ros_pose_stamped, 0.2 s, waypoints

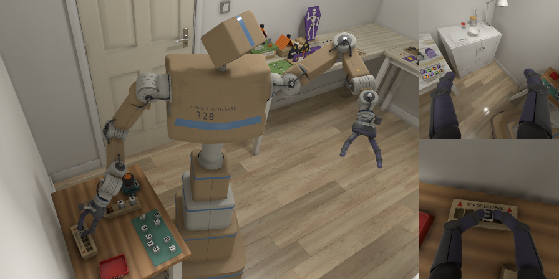R 325 -567 63, 32 -55 -77, -86 -51 1, 12, tips 0 -16 146, 0 13 146. L 378 468 455, 81 -32 -50, -23 -95 23, 126, tips 0 75 146, 0 -74 147. Base. Camera 1097 -245 1229, -73 15 -66, 14 99 7
right_pose: {position: {x: 0.3246, y: -0.5674, z: 0.0635}, orientation: {x: 0.818, y: -0.465, z: 0.293, w: 0.170}}
right_gripper: {position: 0.0124}
right_thumb: {thumb_x: 0.0000, thumb_y: -0.0158, thumb_z: 0.1455}
right_index: {index_x: 0.0000, index_y: 0.0133, index_z: 0.1463}
left_pose: {position: {x: 0.3783, y: 0.4676, z: 0.4548}, orientation: {x: 0.864, y: -0.049, z: 0.475, w: 0.157}}
left_gripper: {position: 0.1261}
left_thumb: {thumb_x: 0.0000, thumb_y: 0.0746, thumb_z: 0.1460}
left_index: {index_x: 0.0000, index_y: -0.0741, index_z: 0.1465}
base: {forward: 0.0000, left: 0.0000, turn_left: 0.000}

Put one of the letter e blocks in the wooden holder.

right_pose: {position: {x: 0.3246, y: -0.5674, z: 0.0515}, orientation: {x: 0.819, y: -0.463, z: 0.294, w: 0.167}}
right_gripper: {position: 0.0012}
right_thumb: {thumb_x: 0.0000, thumb_y: -0.0021, thumb_z: 0.1394}
right_index: {index_x: 0.0000, index_y: -0.0067, index_z: 0.1364}
left_pose: {position: {x: 0.3784, y: 0.4672, z: 0.4549}, orientation: {x: 0.864, y: -0.049, z: 0.476, w: 0.157}}
